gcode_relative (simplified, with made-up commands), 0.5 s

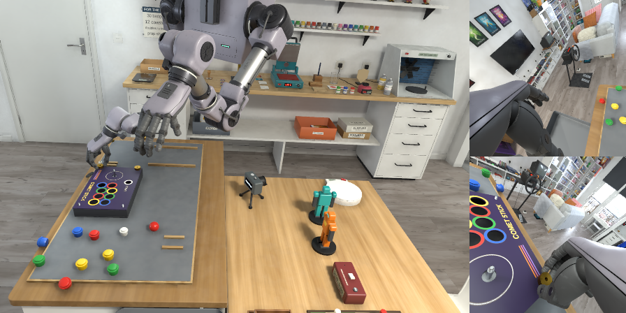R 370 -358 951, -1 1 -100, 92 -39 -1, 18, tips 15 31 124, 22 64 126, 5 62 125, -12 43 56, -28 40 50. L 589 256 1362, 0 0 -100, -100 0 0, 96, tips 15 12 123, 26 -105 124, 5 -106 125, -16 -106 122, -40 -102 103. Base. Camera 1079 794 1723, -73 -48 -48, -58 81 7

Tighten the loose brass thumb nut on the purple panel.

T1 G91 G1 X1.2 Y-0.1 Z0.2 A0.2 B-0.1 C-55.9 S2.8
T1 M100 (thumb) 0.5 4.2 -1.5
T1 M100 (index) 0.0 -1.4 -0.8
T1 M100 (middle) 0.0 -1.5 0.1
